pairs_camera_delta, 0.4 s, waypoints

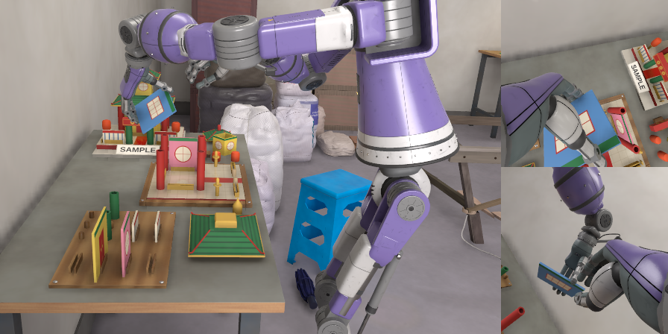R -145 -229 1406, -71 68 16, -57 -43 -69, 18, tips 15 30 124, 24 63 125, 6 63 125, -10 40 66. L -261 -170 1394, 47 51 72, 82 -55 -14, 96, tips 15 13 123, 21 -106 124, 4 -103 126, -13 -103 121. Base. Camera 1346, 5 -94 -33

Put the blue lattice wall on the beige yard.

R: position x=-11 y=+28 z=-46 rotation rx=-0.6 ry=-2.4 rz=+7.8 grip=+1 thumb thumb_x=+0 thumb_y=+0 thumb_z=+0 index index_x=+0 index_y=+0 index_z=+0 middle middle_x=+0 middle_y=+0 middle_z=+0 ring ring_x=+0 ring_y=+0 ring_z=+1 | L: position x=+0 y=-2 z=+1 rotation rx=+0.1 ry=-0.1 rz=-0.5 grip=-9 thumb thumb_x=+0 thumb_y=-9 thumb_z=+3 index index_x=+0 index_y=+4 index_z=+2 middle middle_x=+0 middle_y=+2 middle_z=+0 ring ring_x=+0 ring_y=+2 ring_z=+1
